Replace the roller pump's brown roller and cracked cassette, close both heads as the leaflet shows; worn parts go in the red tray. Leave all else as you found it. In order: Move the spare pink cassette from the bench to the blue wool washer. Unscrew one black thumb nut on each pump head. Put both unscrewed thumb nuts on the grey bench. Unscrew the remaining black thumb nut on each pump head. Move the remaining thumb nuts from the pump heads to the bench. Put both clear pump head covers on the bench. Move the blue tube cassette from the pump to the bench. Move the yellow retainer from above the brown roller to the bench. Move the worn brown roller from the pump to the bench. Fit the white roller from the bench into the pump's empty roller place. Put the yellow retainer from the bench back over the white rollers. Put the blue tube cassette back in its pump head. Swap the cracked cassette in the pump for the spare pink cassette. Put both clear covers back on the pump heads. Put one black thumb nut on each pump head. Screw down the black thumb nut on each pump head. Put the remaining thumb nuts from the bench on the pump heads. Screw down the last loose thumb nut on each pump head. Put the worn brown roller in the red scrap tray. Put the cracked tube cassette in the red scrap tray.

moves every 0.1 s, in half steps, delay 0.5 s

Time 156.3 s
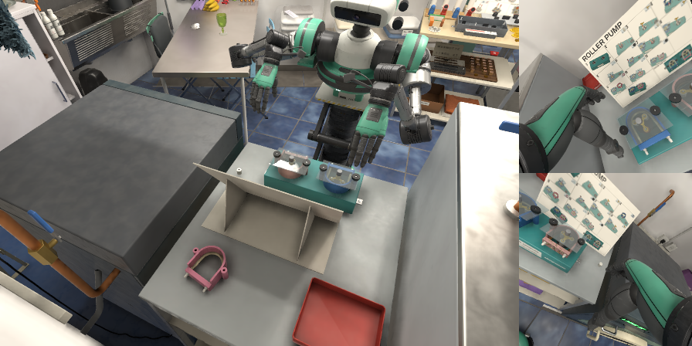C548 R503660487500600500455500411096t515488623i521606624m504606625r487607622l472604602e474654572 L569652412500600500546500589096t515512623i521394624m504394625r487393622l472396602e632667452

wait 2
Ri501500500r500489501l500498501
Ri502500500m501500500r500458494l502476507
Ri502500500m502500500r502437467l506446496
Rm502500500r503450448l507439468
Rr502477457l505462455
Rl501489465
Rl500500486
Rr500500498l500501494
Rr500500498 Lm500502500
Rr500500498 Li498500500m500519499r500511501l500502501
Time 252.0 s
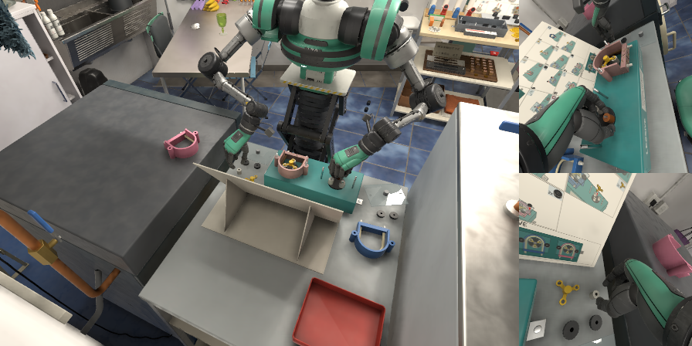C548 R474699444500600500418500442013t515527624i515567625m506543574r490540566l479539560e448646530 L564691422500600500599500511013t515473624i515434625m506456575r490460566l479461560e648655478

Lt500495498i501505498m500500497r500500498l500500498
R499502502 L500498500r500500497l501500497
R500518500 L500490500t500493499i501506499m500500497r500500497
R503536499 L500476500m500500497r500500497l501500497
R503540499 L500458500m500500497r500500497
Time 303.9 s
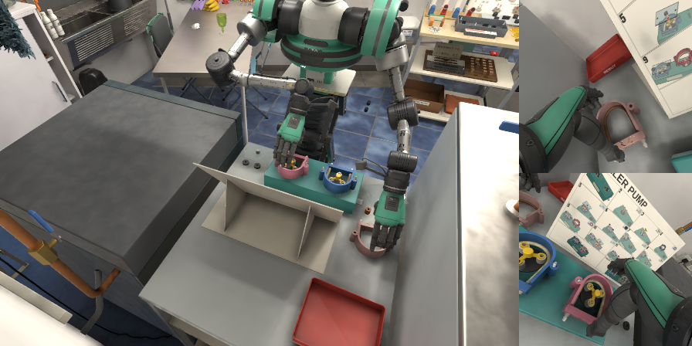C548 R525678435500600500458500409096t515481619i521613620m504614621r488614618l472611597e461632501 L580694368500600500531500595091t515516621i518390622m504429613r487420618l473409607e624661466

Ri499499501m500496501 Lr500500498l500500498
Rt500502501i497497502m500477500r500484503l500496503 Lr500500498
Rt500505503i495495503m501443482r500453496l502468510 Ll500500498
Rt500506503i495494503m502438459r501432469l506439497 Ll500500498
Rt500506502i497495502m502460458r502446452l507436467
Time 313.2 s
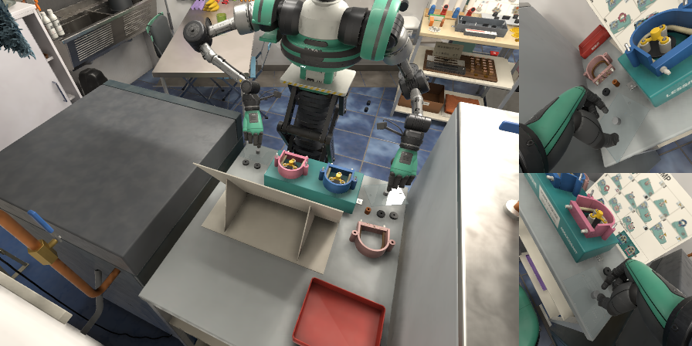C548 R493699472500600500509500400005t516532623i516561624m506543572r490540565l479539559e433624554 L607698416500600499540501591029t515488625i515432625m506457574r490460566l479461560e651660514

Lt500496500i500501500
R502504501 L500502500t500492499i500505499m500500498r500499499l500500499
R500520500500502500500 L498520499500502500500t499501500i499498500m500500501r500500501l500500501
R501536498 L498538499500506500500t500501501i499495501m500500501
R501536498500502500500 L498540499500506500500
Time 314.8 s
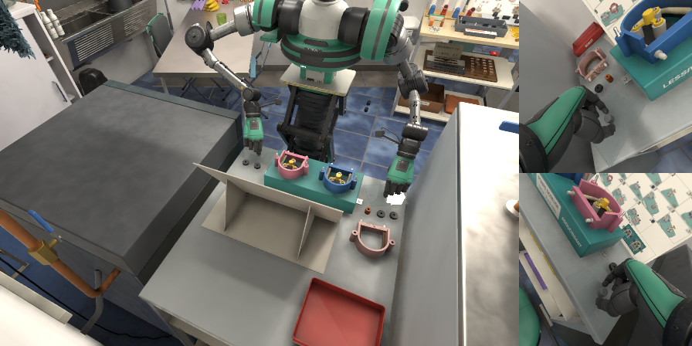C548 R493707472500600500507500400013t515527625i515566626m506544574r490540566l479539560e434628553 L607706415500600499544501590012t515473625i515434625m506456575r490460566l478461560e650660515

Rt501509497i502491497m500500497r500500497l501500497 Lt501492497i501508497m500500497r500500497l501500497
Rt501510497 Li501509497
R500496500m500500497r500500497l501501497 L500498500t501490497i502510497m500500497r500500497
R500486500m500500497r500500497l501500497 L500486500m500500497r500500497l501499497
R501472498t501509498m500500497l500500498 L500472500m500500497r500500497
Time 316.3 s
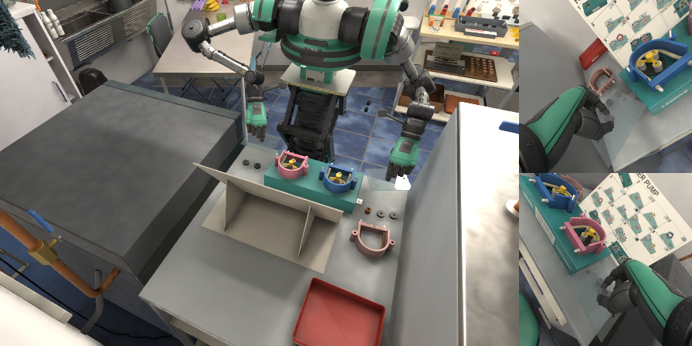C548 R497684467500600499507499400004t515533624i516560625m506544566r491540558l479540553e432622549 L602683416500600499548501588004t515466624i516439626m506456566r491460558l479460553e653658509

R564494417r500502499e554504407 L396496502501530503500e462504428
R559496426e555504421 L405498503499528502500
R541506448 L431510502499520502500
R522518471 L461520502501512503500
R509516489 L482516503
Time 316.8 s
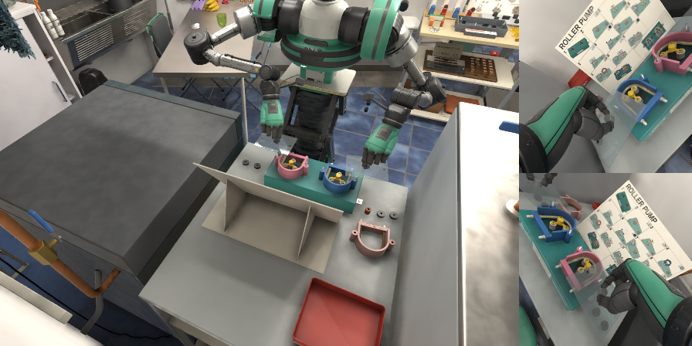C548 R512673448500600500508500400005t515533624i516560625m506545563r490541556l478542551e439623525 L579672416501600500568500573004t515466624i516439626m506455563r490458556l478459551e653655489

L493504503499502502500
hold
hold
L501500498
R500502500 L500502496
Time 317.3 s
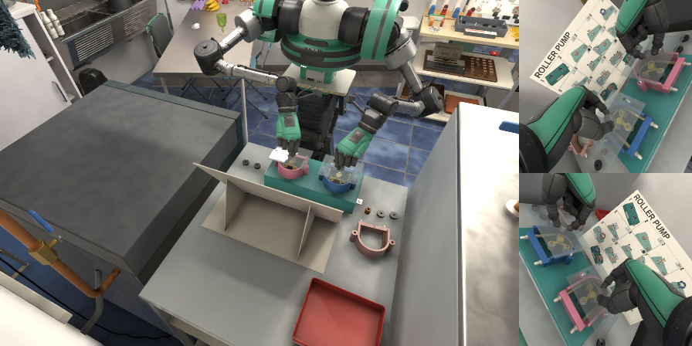C548 R523675433500600501508501400005t515533624i516560625m506545563r490543556l478542551e450624507 L561674417500600500580500560004t516466624i516439626m507455563r490457556l478458551e645656476

R501504498500498500500 L500504496500498500500
R501506498 L499506497
R500508500 L500508500
R499510502 L499508502
R499510502 L499508502
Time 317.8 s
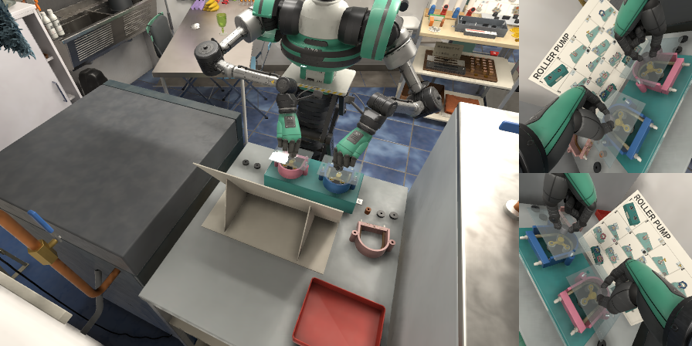C548 R523675433500600500508500400005t515533624i516560625m506545563r490543556l478542551e451625507 L561674417500600499580500559004t516466624i516439626m507455563r490457556l478458551e645656476

R500510500 L500508500
R500510500 L500510500
R500510500 L500510500
R500510500 L500510500
R500510500t502509498 L500508500
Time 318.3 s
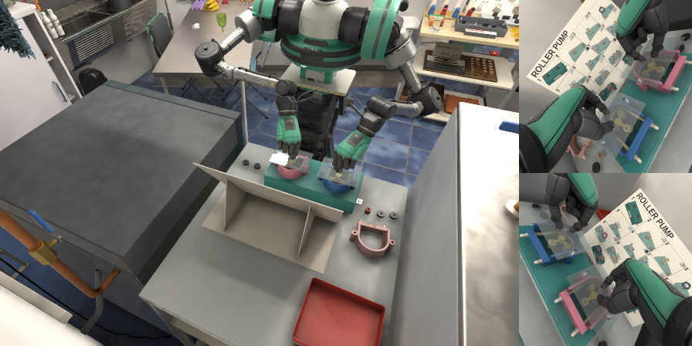C548 R524677433500600500509500400005t515533624i516560625m506545563r490543556l478542551e451626508 L561676416500600499580500560004t516466624i516439626m507455563r490457556l478458551e645657477

R500510500 L500508500
L500510500
R500498500 L500498500
hold
hold
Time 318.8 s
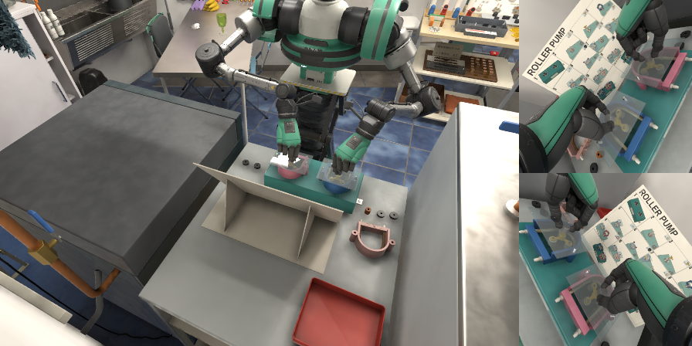C548 R524680433500600500509500400005t515533624i516560625m506545563r490543556l478542551e451627508 L561679416500600500580500560004t516466624i516439626m507455563r490457556l478458551e645657478

R500500500
hold
hold
Lt501491498i501510497
L500502500
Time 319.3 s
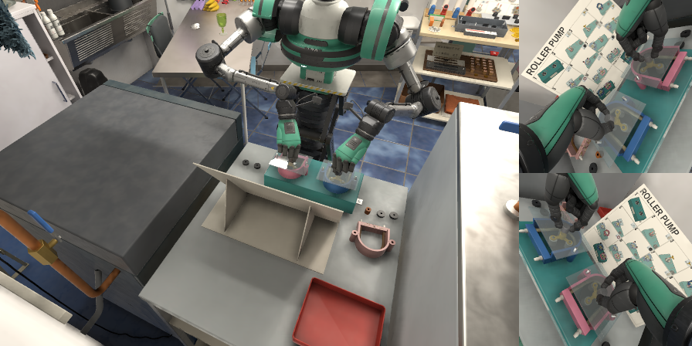C548 R524681433500600500509500400005t516532625i516560625m506545563r490543556l478542551e451628508 L561679416500600499580500560004t516466624i516439626m507455563r490457556l478458551e645657478

L500504500
L500506500
L500506500
Ri501492498
L500498500
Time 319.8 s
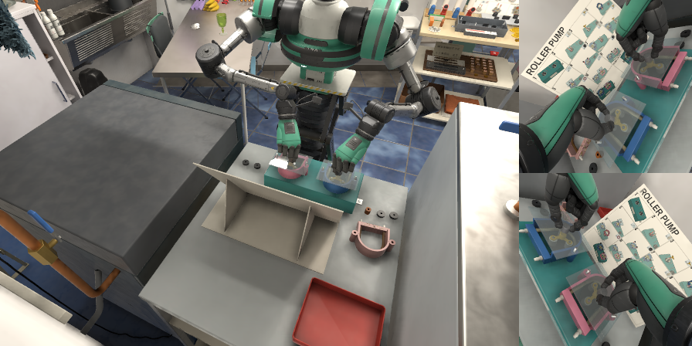C548 R524681433500600500509500400005t516532625i516560625m506545563r490543556l478542551e451628508 L561679416500600499580500560005t516467625i515439626m507455563r490457556l478458551e645657478

hold
hold
L500500500
hold
hold
Rt501506498i500495498 Lt501493498i501505498
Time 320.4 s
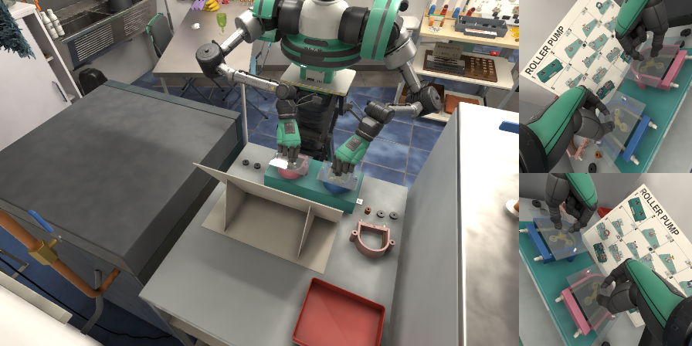C548 R524681433500600500509500400005t516533625i516560626m506545563r490543556l478542551e451628508 L561680416500600499580501560005t516467625i515440626m507455563r490457556l478458551e645657479

Rt500501500i500499500 Lt500498500i500501500
Rt500499500i500501500 Lt500501500i500499500
Rt500499500i500501500 Lt500502500i500499500
Rt500498500i500502500 Lt500502500i500498500
Rt500498500i500503500 Lt500503500i499498500
Rt500494500i499507500m500500502r500499502l500499501 Lt500506500i499494500m500500502r500501502l500501501
Rt500494500i499507500m500497504r500497503l501497503 Lt500507500i500494500m500502506r500503503l500500503
Rm500500505r500498506l501498505 Lt500504499m500501504r500502506l500501504
Rm500498506r500499504 Lm500501506r500501504
Rm500500503l500500502 Lm500500505r500500503l501502505
Rm500500502r500500502l500500502 Lm500500505r500500502l501502503
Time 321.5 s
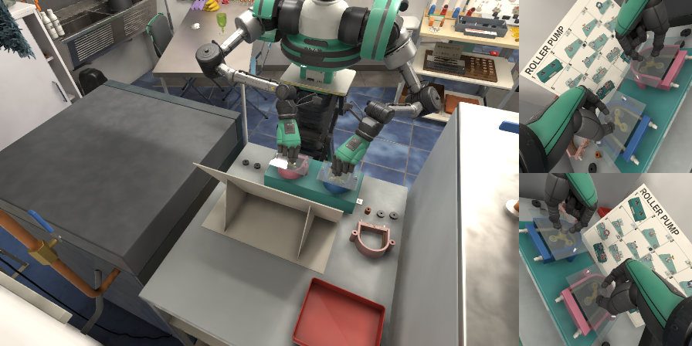C548 R524681433500600500509500400009t515530625i516563626m506545563r490543556l478542551e451628508 L561680416500600499580500560009t515470625i515437626m507455563r490457556l478458551e645657479

R500490500m500500502 L500492500r500500502l501501503
R499464502m500499503r500500502 L500468500m500500502r500500502
R489448507m500500502r500500502l500500502 L509452494500496500500r500500502
R457464525m500500502r500500502 L535462477500486500500r500500502l500500501
R427492540500502500500m500501502r500500502 L561486462500476500500
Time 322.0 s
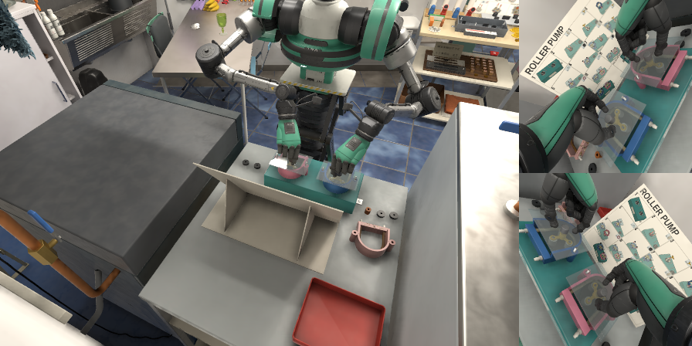C548 R524681433500600500509500400017t515524625i515570626m506543569r490541561l479539556e451628508 L561680416500600499580500560017t515476624i515431626m507457571r490460562l478460556e645657479

R412510549l501500501e443488582 L572508455500470500500
R412522549501502498500r500500501e450488586 L573526453500468500500
R420542543e462496582 L570544454500470500500
R428560538503502499500 L565558455500474500500
R432570536502502501500 L560568459498476499500
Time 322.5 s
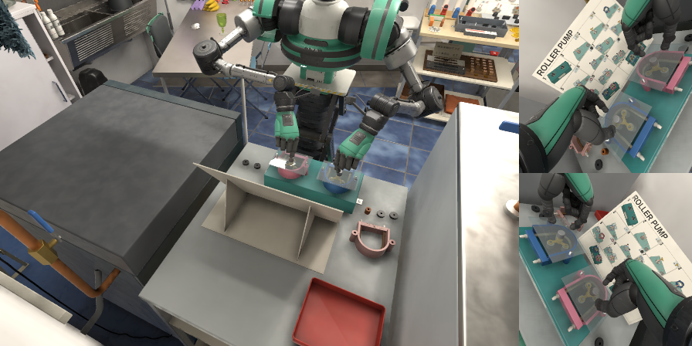C548 R520673435500600500509500400017t515524625i515570626m507542572r490540564l478539558e448625511 L564673414500600499577501564017t515476624i515431626m507457574r490460565l479461559e646655477

R434570535500502500500 L556570462498476499500
R435566533 L551566466498478499500
R442558530500502500500 L545556471500480500500
R458544523 L534542479500486500500
R472528516 L521528485498492499500
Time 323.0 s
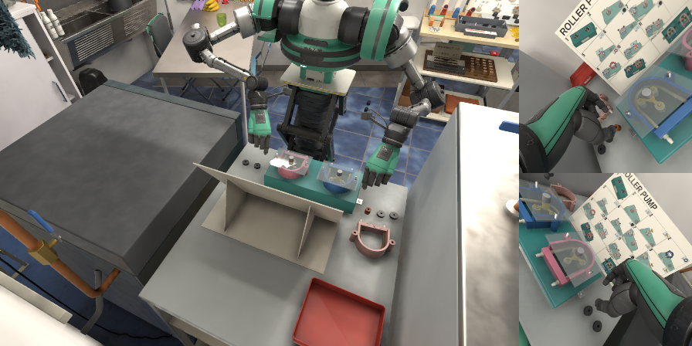C548 R498682447500600500507500400017t515524625i515570626m507543574r490540566l479539559e436623532 L582681402499600500558501582017t515476624i515431626m507457574r490460566l479461560e650655483

L510514492498496499500
R497504501
R500500500
hold
R500504500 L500504500
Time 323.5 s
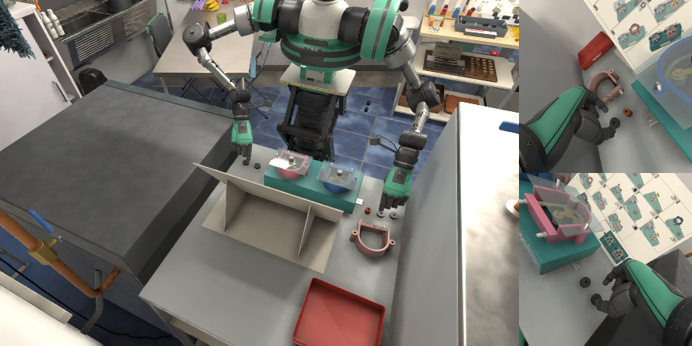C548 R483698455500600500506500400017t515524625i515570626m507543574r490540566l479539559e434625546 L595697394499600500542500591017t515476624i515431626m507457574r490460566l479461560e649658488

R498522499 L500524500
R498538499 L500540500
R500538500 L500540500
R500528500 L500530500
R499514502e500500496 L499516502
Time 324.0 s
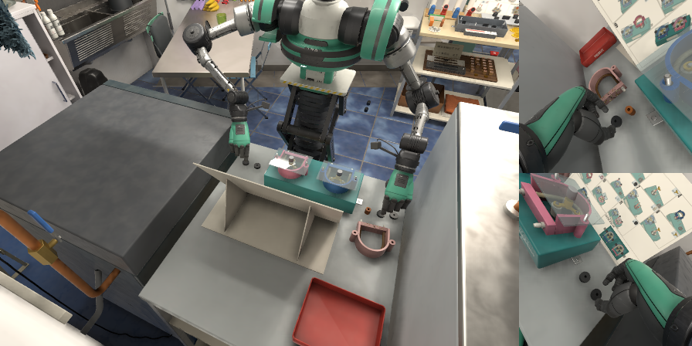C548 R481700456500600501506501400017t515524625i515570626m507543574r490540566l479539559e433625548 L596699393500600499540501592017t515476624i515431626m507457574r490460566l479461560e648659488

hold
R500498500
hold
R500500500t500506500i500494500 Lt500497500i500505499
Rt500507500i500493500 Lt500496500i500507499
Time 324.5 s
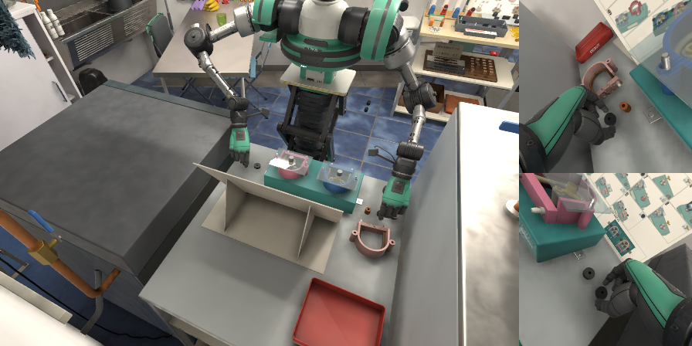C548 R481707456500600501506501400017t515524625i515570626m507543574r490540566l479539559e435628547 L596707393500600499540501591017t515476624i515431626m507457574r490460566l479461560e647660489

Ri500493499 Lt500496500i500506500
Ri501494499 Lt500496500i500504500
Rt500505498i501493498r500500499l500500499 Lt500498499i500501499
Ri501494499m500500498r500500497l500500498 Lt500497499i500503499m500500498r500499498l500500498
R500496500i500495499m500500497 L500498500t500495499i501505499m500500497r500500497
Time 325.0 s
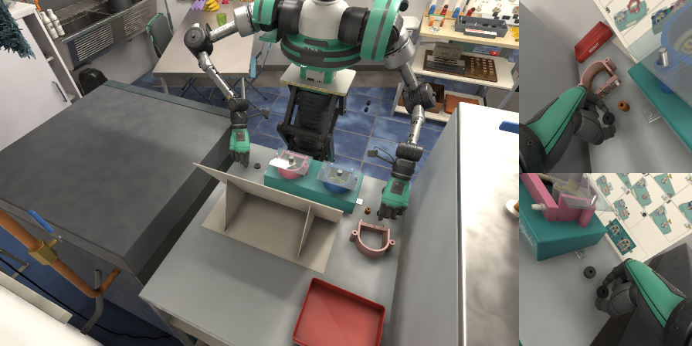C548 R481708456500600501506501400013t515527625i515567626m507543574r490540566l479539559e434627546 L596708393500600499540501591014t515474624i515433625m507457574r490460566l479461560e647660489

R500488500r500500497l500500498 L500488500m500500497l501500497
R504474498m500500497r500501498l500501498 L497472501m500500497r500500497
R514460492 L488454509500504500500
R525448485 L475440518500508500500i500504499l500499499
R542438477 L462428524500512500500
